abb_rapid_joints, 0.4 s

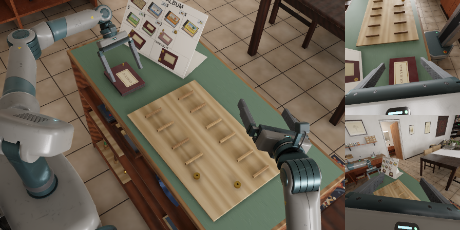R joints 67 47 -31 116 -92 61 21, 643 -138 409, 52 80 -29, 76 -59 -28, 128. L joints 76 70 -79 71 -55 87 -91, 580 504 77, -1 -62 -78, -100 -1 2, 128. Torso joints 678. Camera 43 -453 1159, 40 47 -78, 79 -62 3
T_ROB_R: MoveAbsJ [66.9,47.3,-30.8,115.8,-91.7,60.5,20.6], vmax, fine, tool0;
T_ROB_R: g_MoveTo 128.0;
T_ROB_L: MoveAbsJ [76.2,70.1,-79.4,70.6,-55.1,87.2,-91.3], vmax, fine, tool0;
T_ROB_L: g_MoveTo 128.0;
Set_torso [677.9];

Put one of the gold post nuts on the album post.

T_ROB_R: MoveAbsJ [66.8,47.3,-30.9,115.8,-91.8,60.4,20.6], vmax, fine, tool0;
T_ROB_L: MoveAbsJ [80.2,72.2,-84.0,98.9,-66.7,70.1,-50.3], vmax, fine, tool0;
T_ROB_L: g_MoveTo 79.2;
Set_torso [678.7];
